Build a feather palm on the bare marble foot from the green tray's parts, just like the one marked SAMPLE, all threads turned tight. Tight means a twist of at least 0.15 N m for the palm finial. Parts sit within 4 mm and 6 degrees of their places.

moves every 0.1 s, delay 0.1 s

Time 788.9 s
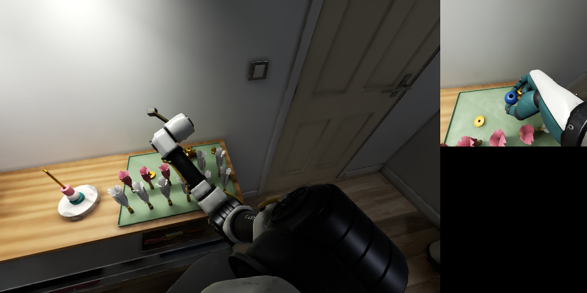C546 R453633389449586508525505597018t515523624i515568625m506545564r490541558l479541552e511625300 E454546

B500498567
Rt501507499r500501499 B500498570
B499499570
B499499564
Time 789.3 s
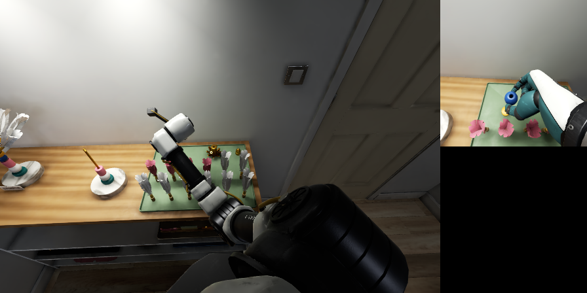C546 R453633389450586508525505597018t515524624i515568625m506545564r490542557l479541552e512625300 E454546

B500499554
B500499541
B500500525
hold
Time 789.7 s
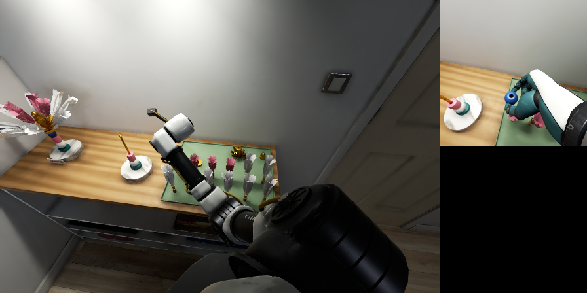C546 R453633389450586508525505597018t515524624i515568625m506545564r490542557l479541552e512625300 E454546

hold
R500498498
hold
hold
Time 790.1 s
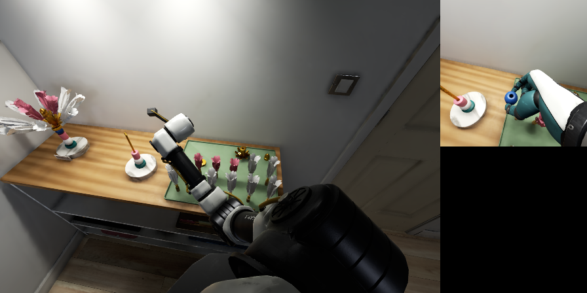C546 R453633389450586508525505597018t515524624i515568625m506545564r490542557l479541552e513625300 E454546

hold
R494496499
R488494500501501500500
R478491501501503500500
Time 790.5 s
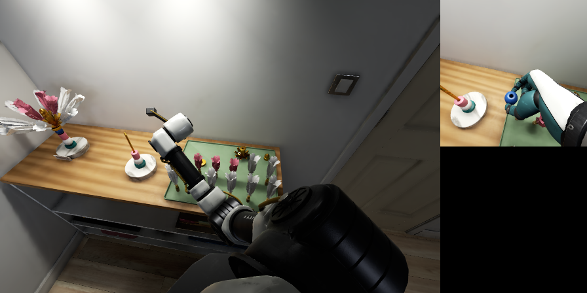C546 R450632389450586509526505596018t515524624i515568625m506545564r490542557l479541552e510624300 E454546

R469489502501504500500
R459485502502504500500
R454483503502505500500
R452482503502506500500
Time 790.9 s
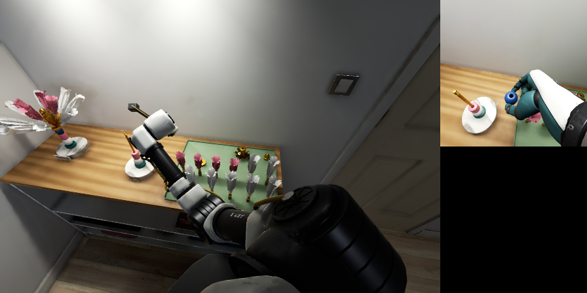C546 R436627391450586514532503595018t515524624i515568625m506545564r490542557l479541552e494617299 E454546

R453482503503505500500
R459484502503504501500
R465485501502504501500
R474489500501503500500
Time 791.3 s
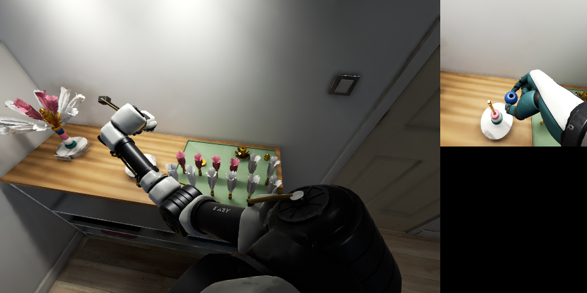C546 R418621393451585520538501592018t515524624i515568625m506545564r490542557l479541552e481606301 E454546

R483492499501502500500
R493496499
hold
R500498498
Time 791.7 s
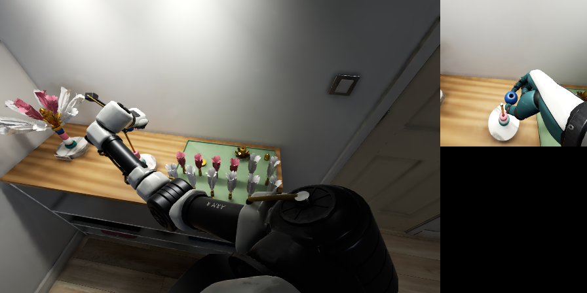C546 R414619393452585521540500592018t515524624i515568625m506545564r490542557l479541552e478602301 E454546

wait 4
R498498498
R494498498
R489498497499500501500
R487499496
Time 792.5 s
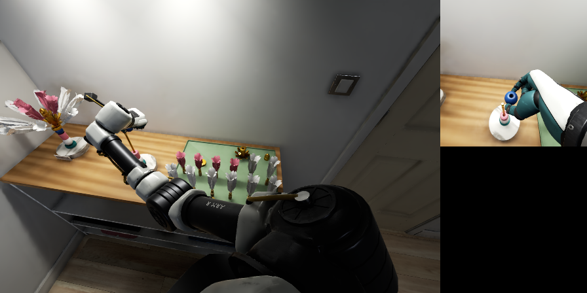C546 R411619393451585521540501592018t515524624i515568625m506545564r490542557l479541552e476601301 E454546

R488500496499499500500
R491502497
R495502498
R499505498
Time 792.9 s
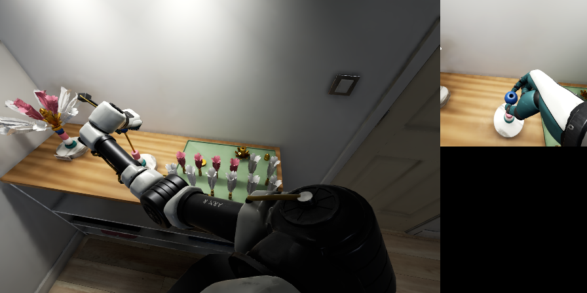C546 R408620392451585519539502592018t515524624i515568625m506545564r490542557l479541552e475598301 E454546

R500507498
R501512498
R501519499
R500526499
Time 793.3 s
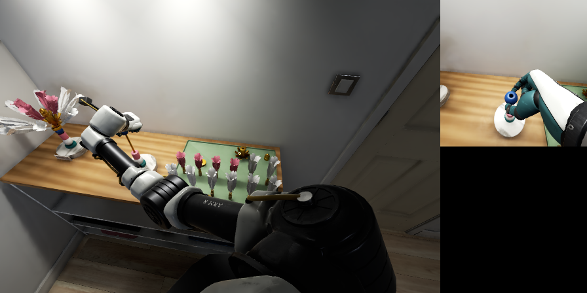C546 R407625392451585519539502592018t515524624i515568625m506545564r490542557l479541552e475600301 E454546

R500531499500500501500
R500536498
R500537498
R500533498
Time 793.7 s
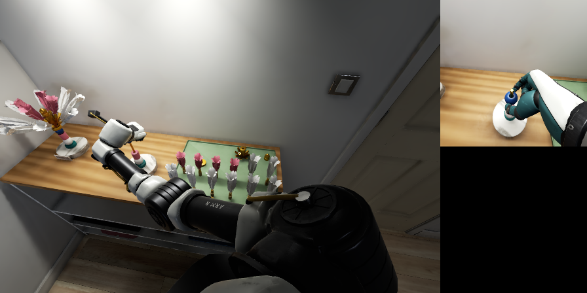C546 R407640392450585519539502592018t515524624i515569625m506545564r490542557l479541552e477602301 E454546

R500526498
R500519498
R500510499
R500504499
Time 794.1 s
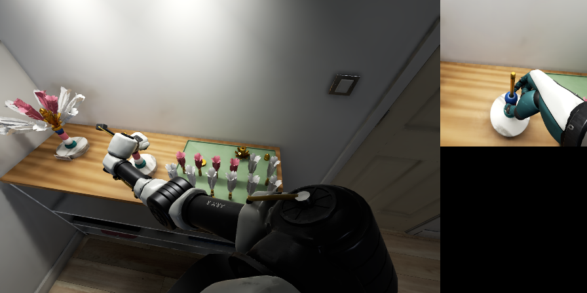C546 R407650392450585519539502592017t515524624i515569625m506545564r490542557l479541552e477601302 E454546

hold
R500499498
hold
hold
R501498498t500503500i500497500
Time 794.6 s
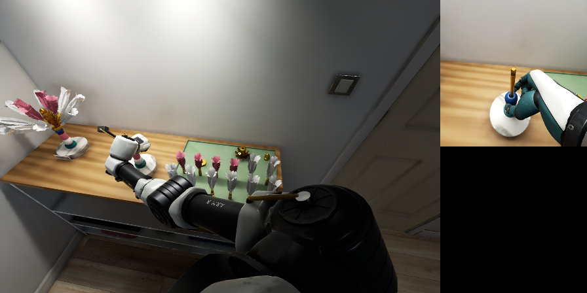C546 R407651392450585519539502592017t515524624i515569625m506545564r490542557l479541552e477601302 E454546

R501497498t499500500i500499500
R502494498t500498500i500502500
R504491497t500496500i500504500
R509486496t500489500i500511500m500499503r500500502l500500502
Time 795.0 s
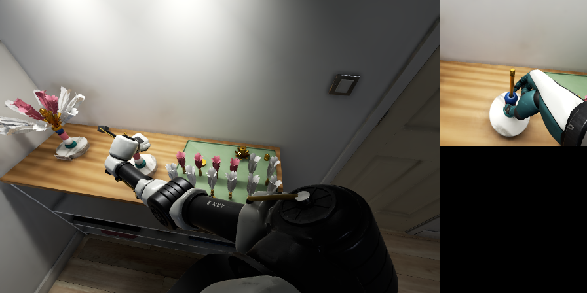C546 R408650391450585519539502592021t515522624i515571625m506545564r490542557l479541552e478603301 E454546

R513483496500498499500t500489500i500511500m500499505l500499502
R518486499500494499500m500499507r500498506l500498505
R524492504500491499500m500500506r500499504
R531501510500487498500m500500505r500500504l501499504
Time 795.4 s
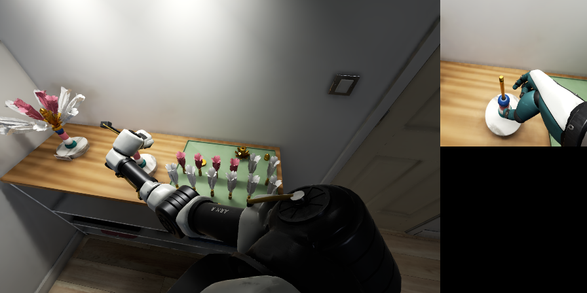C546 R417645392450585514530502595036t515512624i515582625m506543572r490541562l478539557e484610299 E454546

R535506514500484497500r500500502
R539511516500482497500r500500502l501500502
R542513517501481498500m500500501r500500502
R544515517501481498500r500500502l500500501
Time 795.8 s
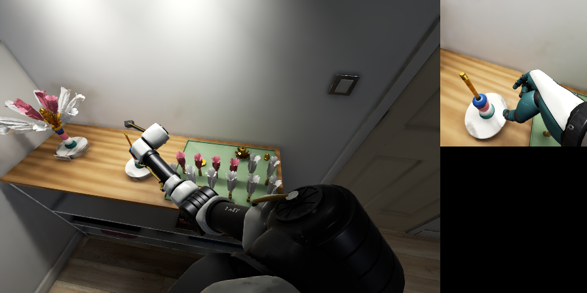C546 R431650398451587503508501600036t515511624i515582625m506543574r490541565l479539559e498616305 E454546

R545515516501481497500r500499501
R546515514501481497500r500499501
R547516512500481498500
R546516507500481498500
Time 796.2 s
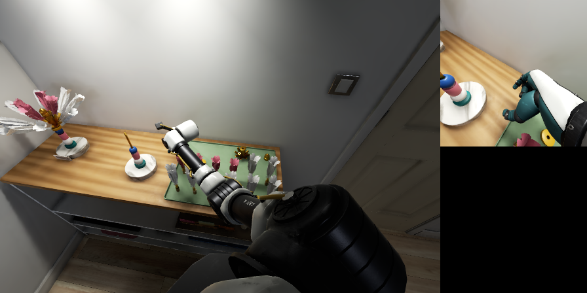C546 R450658404455589491481500598036t515511624i515582625m506543574r490540566l479539560e515618313 E454546

R548516503501481498500
R548516497501481498500
R548516494501482498500
R544515492501483498500
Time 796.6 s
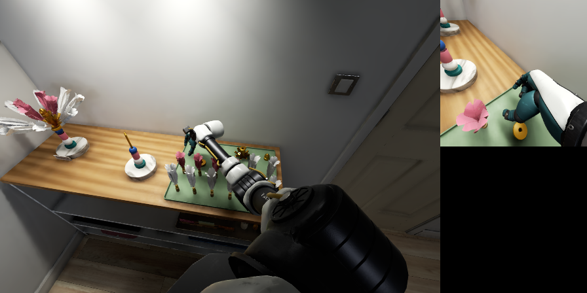C546 R470665404462590481455500589036t515511624i515582625m506543574r490540566l479539560e533616318 E454546

R538513491501485498500
R528509492501488499500
R518505494500493499500
R509502497500496499500
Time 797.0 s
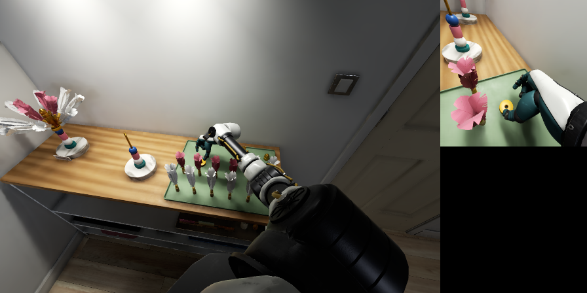C546 R483670401467591476441500580036t515511624i515582625m506543574r490540566l479539560e542614320 E454546

R502499498500499500500
hold
hold
hold
R500503498t500503500i500497500
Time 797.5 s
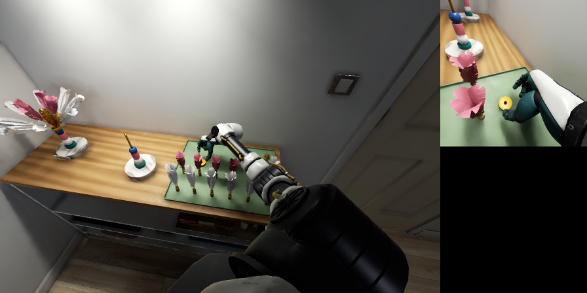C546 R484670401467591475440500580036t515511624i515582625m506543574r490540566l479539560e543614320 E454546

R499508497t500508500i500492500m500500497r500500497l500501498
R497514497t500503500i500497500m499500500r500500499l500501500
R496517497t500499500i500502500m500500501r500500501
R497519496m500500502r500500502l500500501
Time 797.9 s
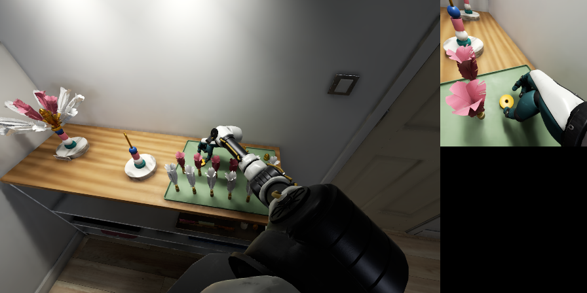C546 R483676401467591475440500580030t515515624i515578625m506543574r490540565l478540559e540614320 E454546

R497517496
R498512497
R499506497
hold
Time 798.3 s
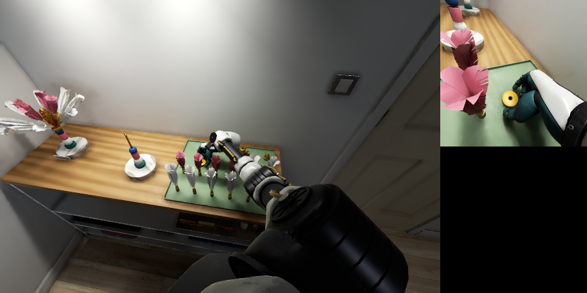C546 R482682400467591475440500580034t515513624i515581625m506543574r490540566l478540559e536615320 E454546

hold
R500498499
hold
hold
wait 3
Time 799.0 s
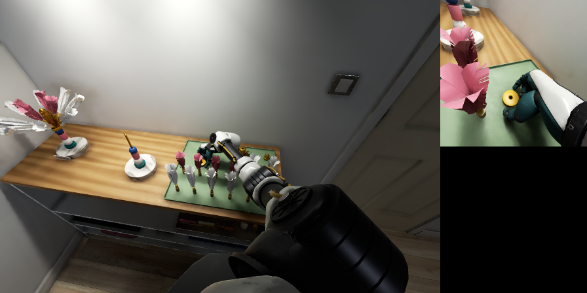C546 R482683400467591475440500580034t515513624i515581625m506543574r490540566l478540559e536615320 E454546

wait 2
R500497499t500506500i500495500
hold
Ri500495500
Rt500504500i500495500
Rt500504500i500495500
